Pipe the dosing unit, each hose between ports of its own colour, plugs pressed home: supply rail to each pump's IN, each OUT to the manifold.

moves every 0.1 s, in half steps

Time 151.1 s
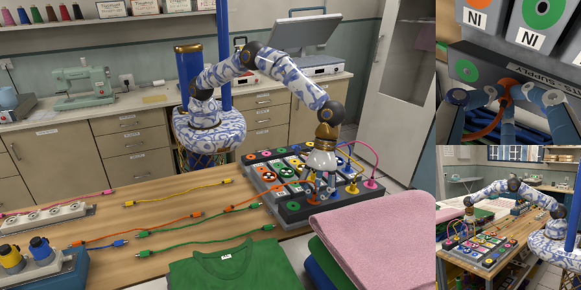C529 R565634403485596476598517505009t500486644i509505643m488506643e529543477

R499498498
R499498498
hold
R500498500
Rt500526484i472484475m531482474
Rt500524485i473485477m529483476
Rt500513493i485491490m516490490
Rt500500499i499500500m501500500
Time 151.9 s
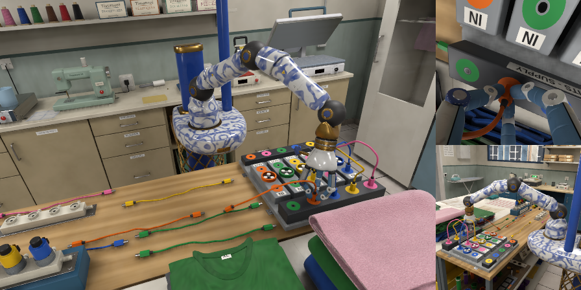C529 R565634402484596476598517505010t500486644i509505643m488507644e529543477

Rt500499500i501500500m499500500
Rt500499500i501501500m499500500
Rt500499499i501501499m499500499
Rt500498499i502501499m499501499
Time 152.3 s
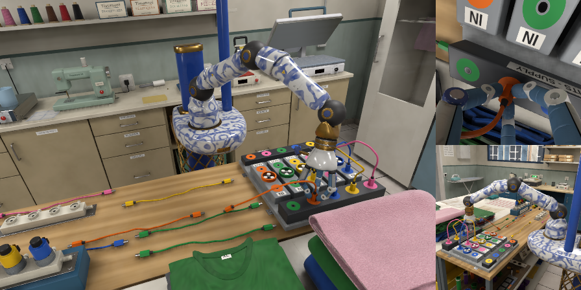C529 R565634402484596476598517505015t500483644i512507643m486508644e529543477

Rt500493501i508505501m494504501
Rt500492502i509505503m492505502
Rt500494502i508504503
hold
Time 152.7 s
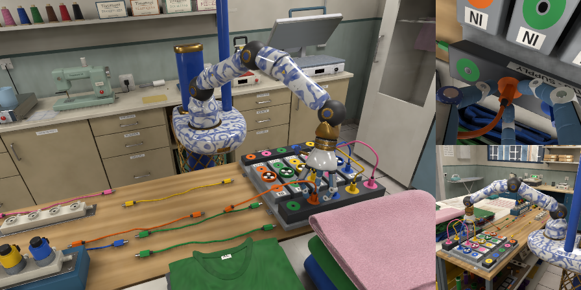C529 R565634402484596476598517505032t500475646i519511645m479512646e529543477

R500496500i503502501
R501490502t500499501i504502502
R502478506i503502501
R505464512502500499500i501501500
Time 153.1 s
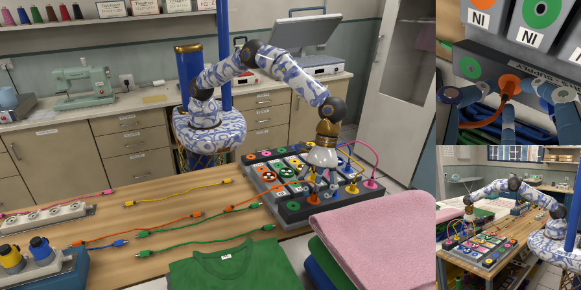C529 R566630403485596476598517505036t500474647i523513647m478513646e529541478

R501454520507500496500
R495452528515500490500
R489454536522500486500
R484456540528500481500
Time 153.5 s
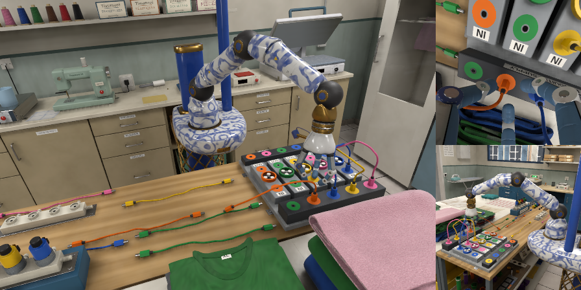C529 R565621410492599487599509506036t500474647i523513647m478513646e524534479

R485464537528500484500
R488474526521500487500
R493486517513500494500
hold
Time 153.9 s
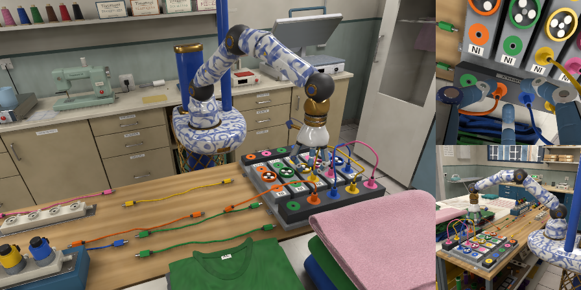C529 R563616415500600499600500507036t500474647i523513647m478513646e517530478

hold
hold
R500486500501502502500
R497472500501504504500t500502500i498499500m501499501
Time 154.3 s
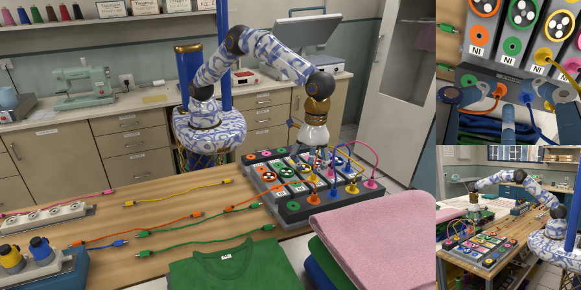C529 R563614415499600500600501506036t500474647i523513647m478513646e517530478

R488458492501508507500t500504499i496498499m503499500
R474454485503510513500t500510497i489494496m510494496
R451468474504512517500t500499500i499499500m501500500
R432490464503514519500t500497501m498501501
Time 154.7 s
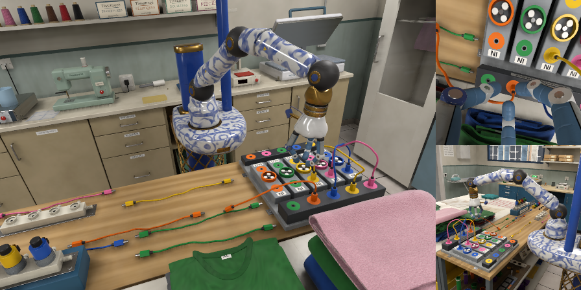C529 R555607411490599503599510499025t500479646i517510645m483510645e517531477

R418508457503514519500
R413516454502514517500
R411518453502512517500
R411520453500510516500
